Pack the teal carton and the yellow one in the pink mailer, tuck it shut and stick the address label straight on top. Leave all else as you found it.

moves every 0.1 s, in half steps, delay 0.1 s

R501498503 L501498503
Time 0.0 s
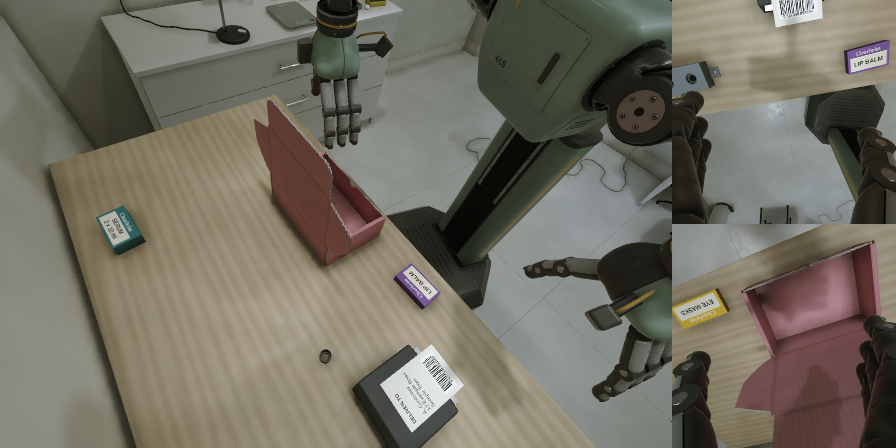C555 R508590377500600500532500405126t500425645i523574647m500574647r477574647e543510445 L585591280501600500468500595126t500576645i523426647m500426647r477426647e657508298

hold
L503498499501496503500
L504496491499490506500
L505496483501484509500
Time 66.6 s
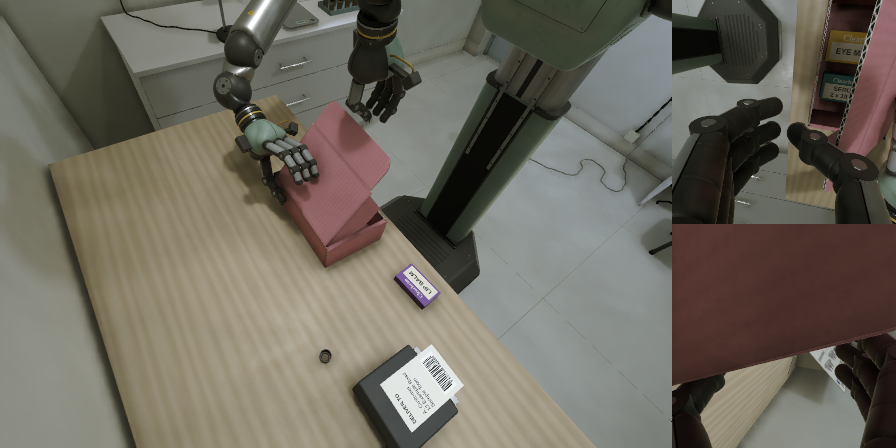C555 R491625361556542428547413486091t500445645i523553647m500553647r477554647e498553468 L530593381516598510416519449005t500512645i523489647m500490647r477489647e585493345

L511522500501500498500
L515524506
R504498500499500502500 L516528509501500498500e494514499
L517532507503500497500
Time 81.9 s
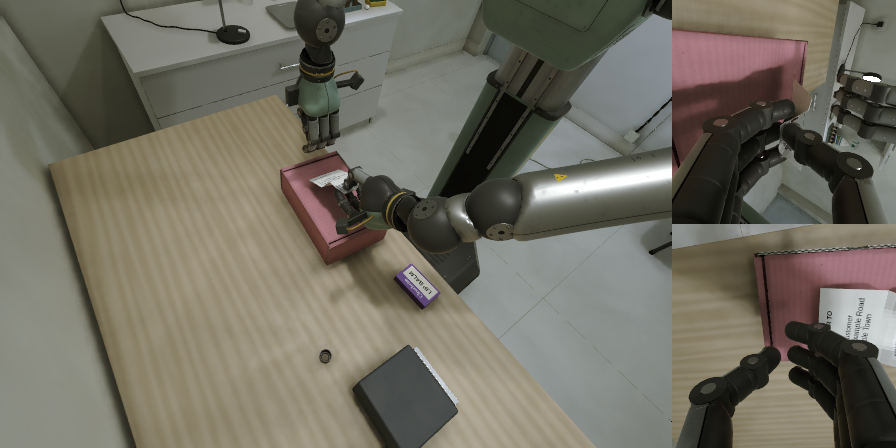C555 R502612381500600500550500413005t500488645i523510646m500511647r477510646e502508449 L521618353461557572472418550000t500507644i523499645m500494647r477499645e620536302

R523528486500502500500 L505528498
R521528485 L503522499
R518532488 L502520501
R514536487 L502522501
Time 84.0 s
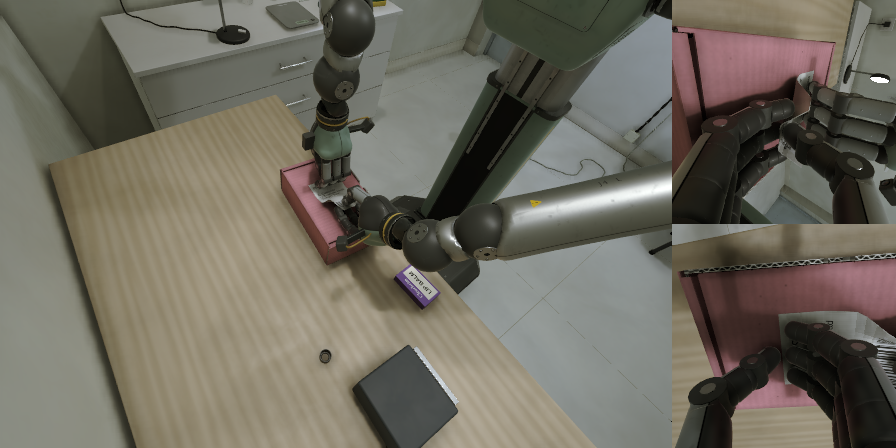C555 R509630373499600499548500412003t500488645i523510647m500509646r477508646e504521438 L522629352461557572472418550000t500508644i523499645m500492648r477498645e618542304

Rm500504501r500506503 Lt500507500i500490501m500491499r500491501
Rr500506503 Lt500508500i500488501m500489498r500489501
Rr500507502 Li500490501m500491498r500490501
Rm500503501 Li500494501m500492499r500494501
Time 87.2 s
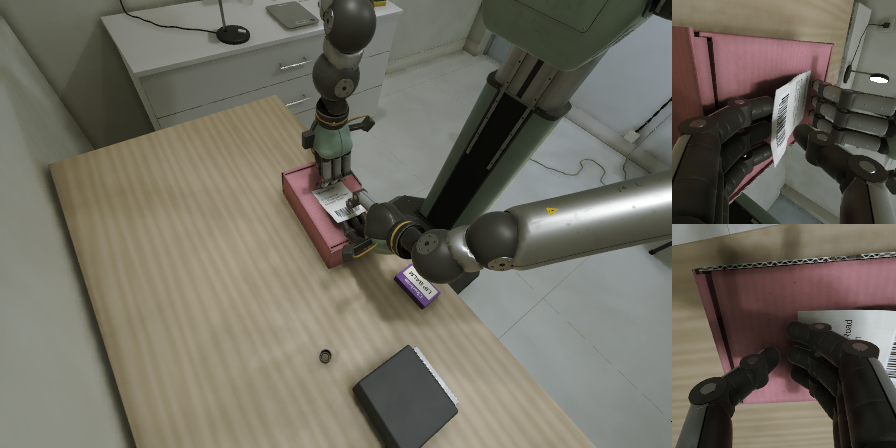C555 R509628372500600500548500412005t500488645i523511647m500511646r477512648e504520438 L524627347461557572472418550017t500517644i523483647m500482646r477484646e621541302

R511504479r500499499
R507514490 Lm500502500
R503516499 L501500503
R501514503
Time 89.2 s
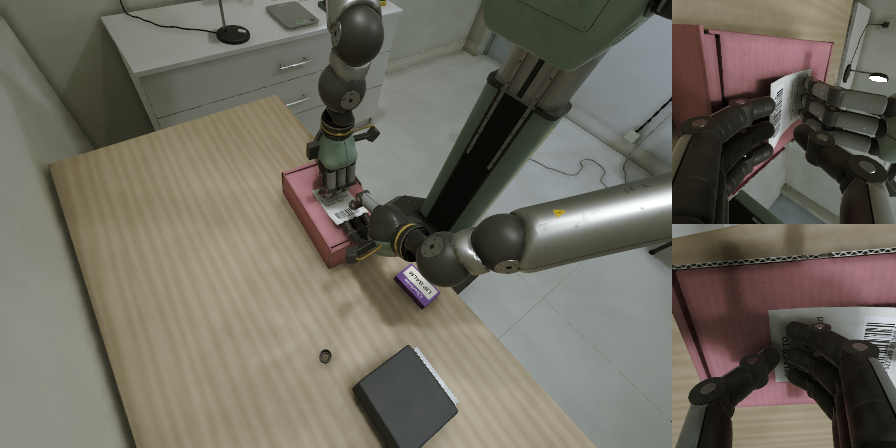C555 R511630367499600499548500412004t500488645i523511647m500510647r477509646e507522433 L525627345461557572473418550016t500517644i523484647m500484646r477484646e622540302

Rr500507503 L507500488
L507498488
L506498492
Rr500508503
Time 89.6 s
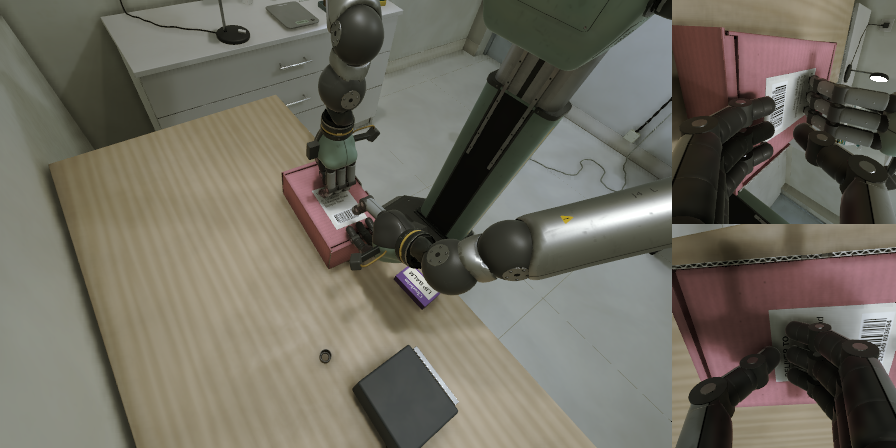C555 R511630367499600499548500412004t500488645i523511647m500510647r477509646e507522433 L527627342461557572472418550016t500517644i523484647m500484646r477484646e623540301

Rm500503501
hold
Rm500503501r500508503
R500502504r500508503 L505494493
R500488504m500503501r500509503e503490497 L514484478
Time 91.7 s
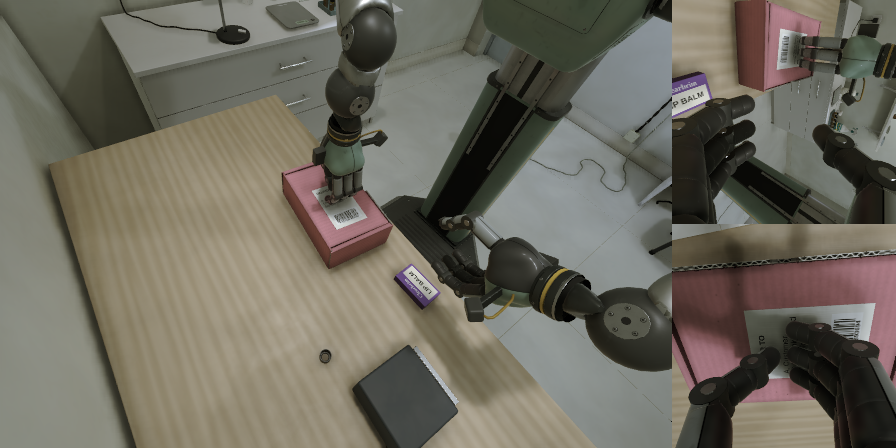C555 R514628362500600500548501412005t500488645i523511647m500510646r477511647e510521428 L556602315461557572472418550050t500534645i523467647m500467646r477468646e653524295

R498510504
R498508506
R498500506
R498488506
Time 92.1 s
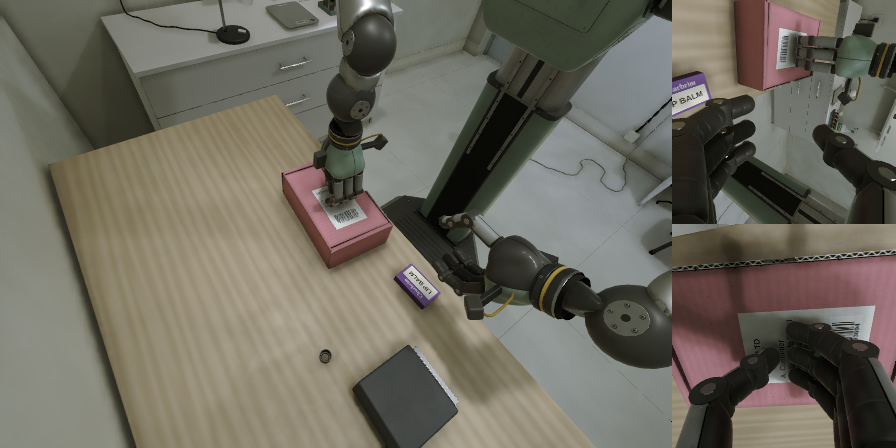C555 R514630362499600499548500412005t500488645i523511647m500510646r477510646e510523427 L556602315461557572472418550050t500534645i523467647m500467646r477468646e653524295

R504482495r500501500 L499498502
R517482475
R521492470
R513508484
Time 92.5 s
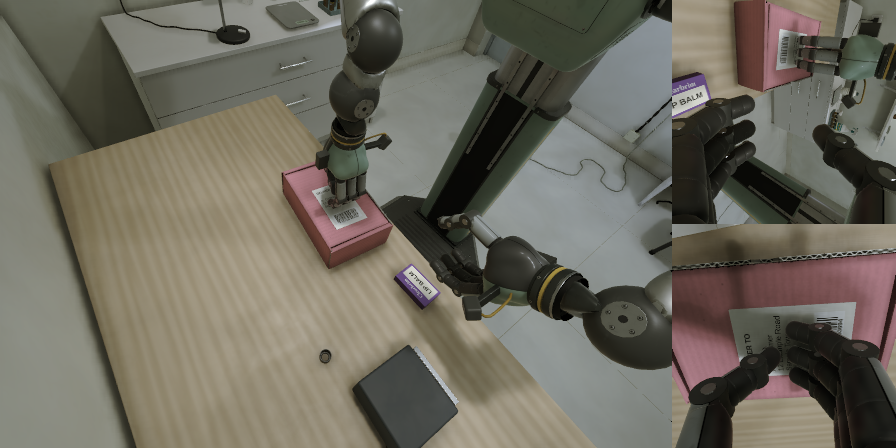C555 R516627358500600500548500412005t500488645i523511647m500510646r477511647e511522426 L556602315461557572472418550050t500534645i523467647m500467646r477468646e653524295

R504518495
R499518502r500499500
R500512504
hold
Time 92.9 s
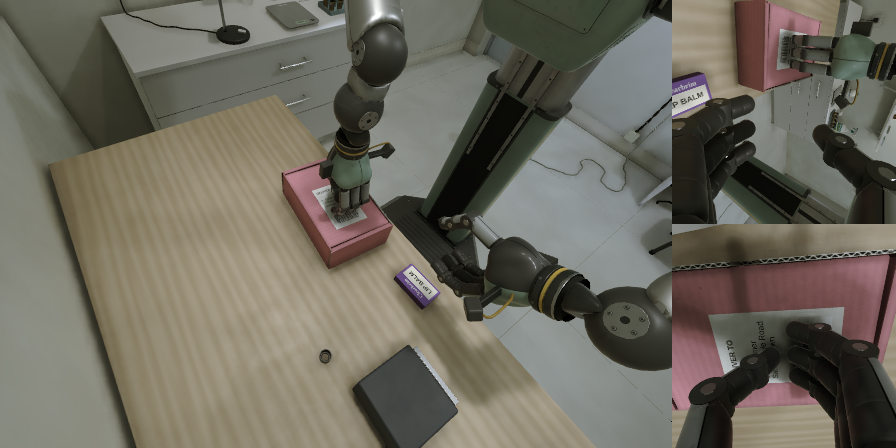C555 R517630356500600500548500412005t500488645i523511647m500510646r477510646e513524423 L556602315461557572472418550050t500534645i523467647m500467646r477468646e653524295

R500500504r500500501e504496495
R500488504
R505482493
R515482476
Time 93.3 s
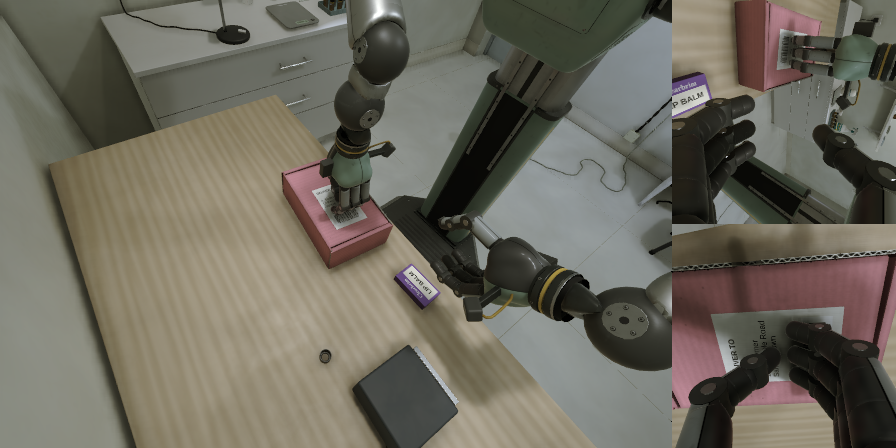C555 R517628355499600500548500412005t500488645i523511647m500510646r477511647e514522422 L556602315461557572472418550050t500534645i523467647m500467646r477468646e653524295

R521492472
R514508482
R507518494
R499518502
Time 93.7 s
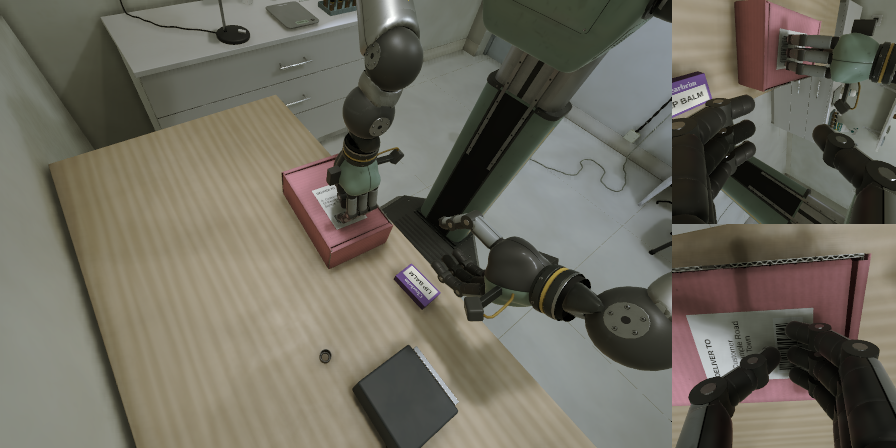C555 R520628351500600500548500412005t500488645i523511647m500510646r477511647e517523418 L556602315461557572472418550050t500534645i523467647m500467646r477468646e653524295

R498512504
hold
hold
hold
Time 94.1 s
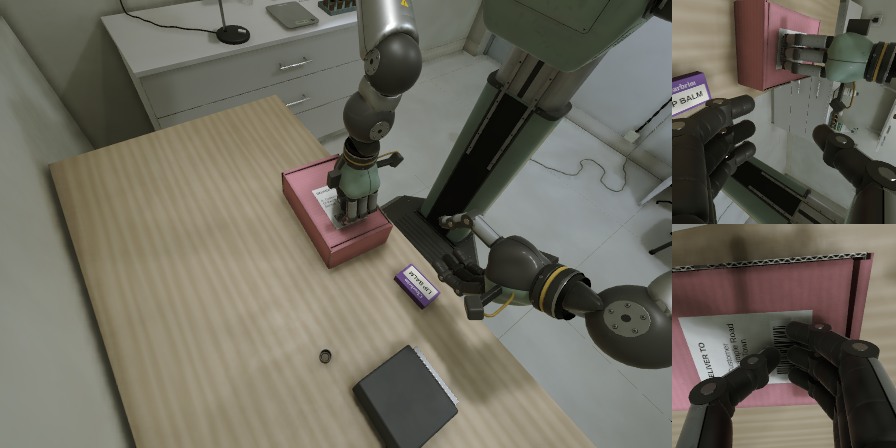C555 R520630350499600499548500412005t500488645i523511647m500510646r477510646e517525417 L556602315461557572472418550050t500534645i523467647m500467646r477468646e653524295

Rr500501501
Rr500502501
L498498504
hold
Rt500499501
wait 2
R499484508
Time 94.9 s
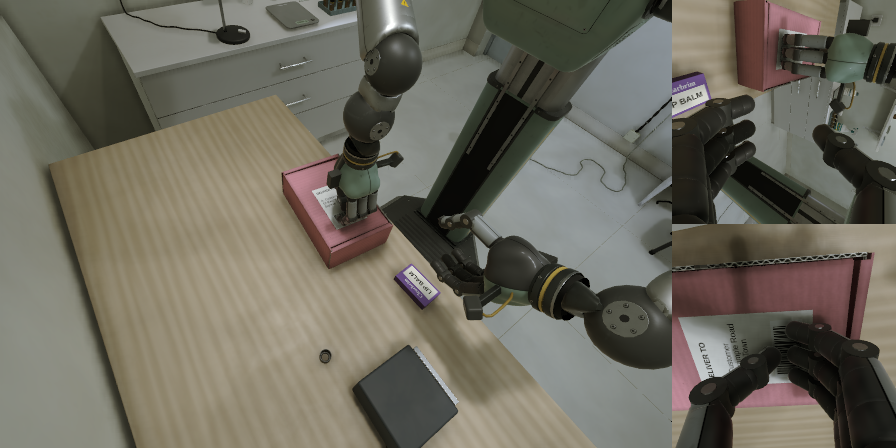C555 R520630350499600500548500412004t500489645i523511647m500510646r477510646e517525417 L556602315461557572472418550050t500534645i523467647m500467646r477468646e653524295

R496462514t500496501i500502500m500502501r500504502 L499498502
R487444531t500494500i500505500m500506500r500506500
R479440554t500491500i500508500m500509500r500508500e468456549
R472442575t500490499i500511500m500511500r500510499e464450563
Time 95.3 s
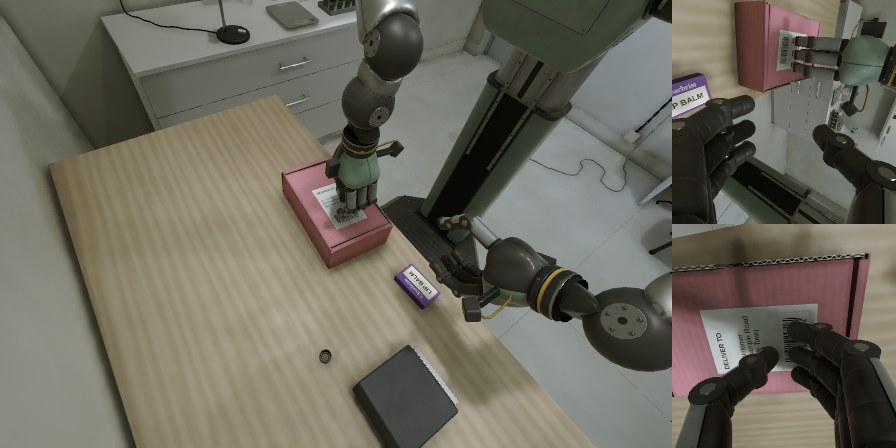C555 R519623353499600500548500412009t500486645i523512647m500512647r477514647e515520421 L556602315461557572472418550050t500534645i523467647m500467646r477468646e653524295

R465444587t500489499i500512500m500512500r500511499e461456577
R463444591t500490500i500510500m500510500r500509500e464460585
R463442591m500506500
R464444589
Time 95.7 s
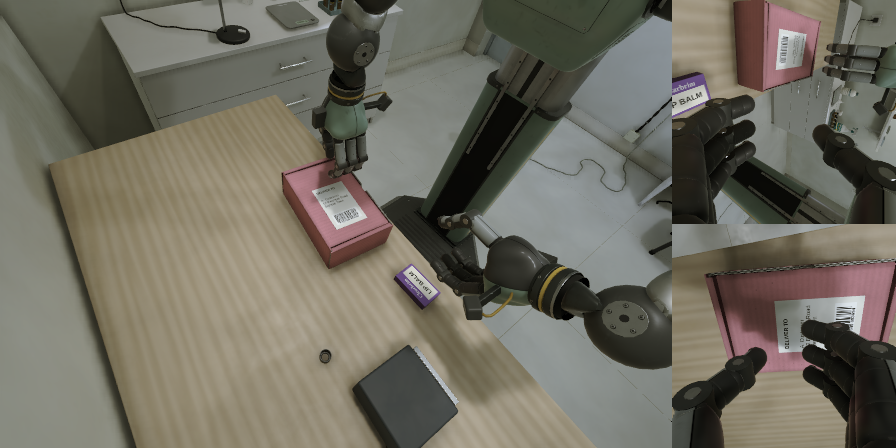C555 R512611371499600499548500412033t500474645i523525647m500525647r477525646e506509439 L556602315461557572472418550050t500534645i523467647m500467646r477468646e653524295

R467446584
R475460563
R484474543
R492488523
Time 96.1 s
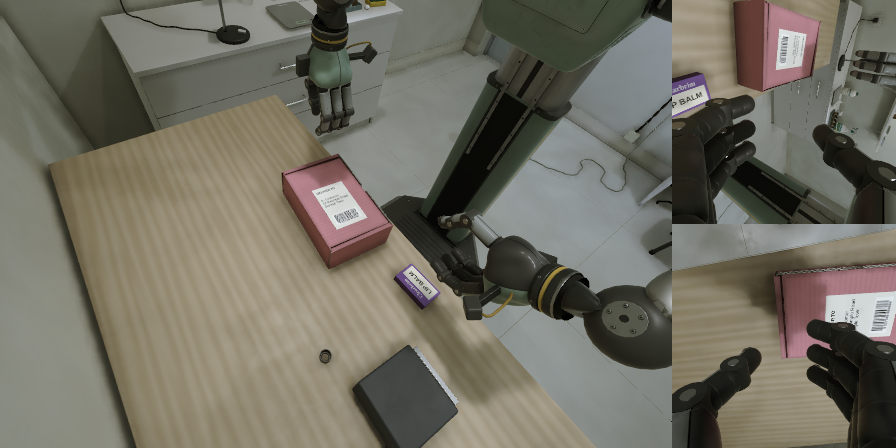C555 R505600388499600499548500412039t500471645i523528647m500528647r477527647e502503458 L556602315461557572472418550050t500534645i523467647m500467646r477468646e653524295

R499496508
hold
hold
hold
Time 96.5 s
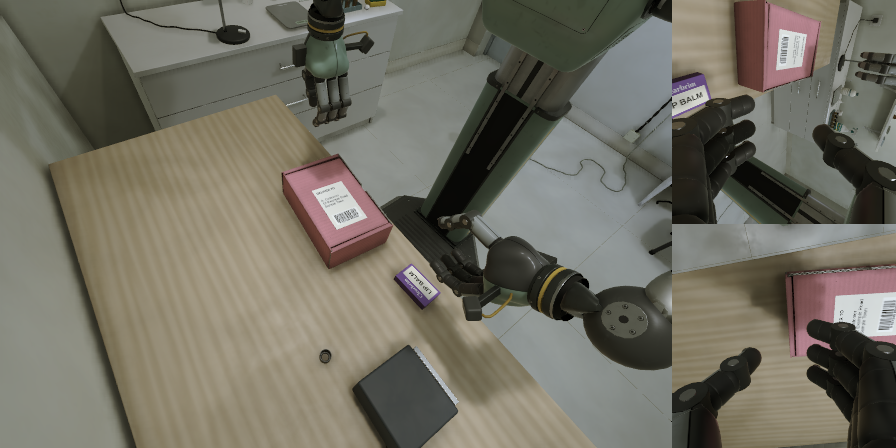C555 R504598390500600500548500412039t500471645i523528647m500528647r477527647e501502460 L556602315461557572472418550050t500534645i523467647m500467646r477468646e653524295

hold
hold
hold
hold
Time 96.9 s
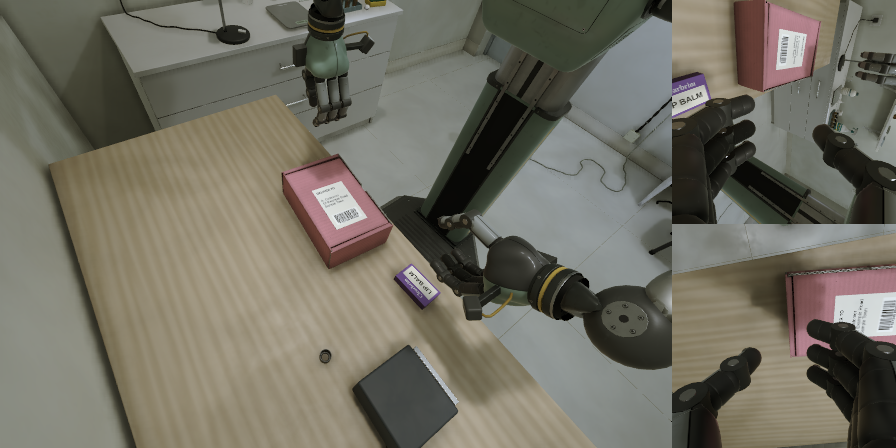C555 R504598390500600500548500412039t500471645i523528647m500528647r477527647e501502460 L556602315461557572472418550050t500534645i523467647m500467646r477468646e653524295

hold
hold
hold
hold
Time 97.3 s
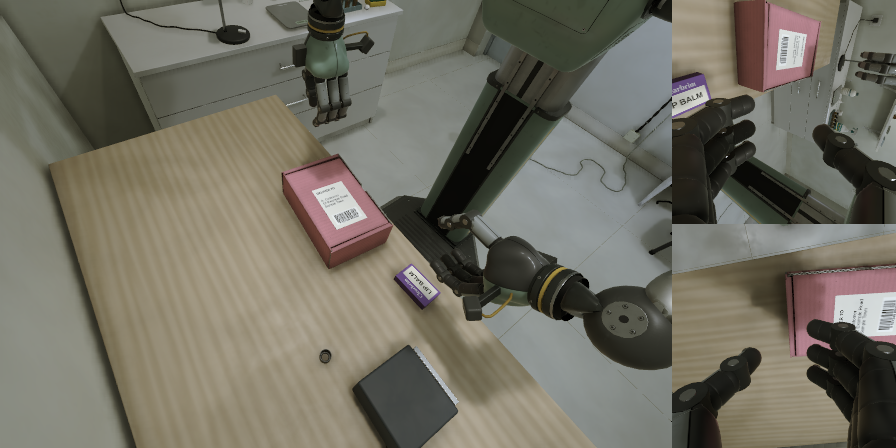C555 R504598390500600500548500412039t500471645i523528647m500528647r477527647e501502460 L556602315461557572472418550050t500534645i523467647m500467646r477468646e653524295

done
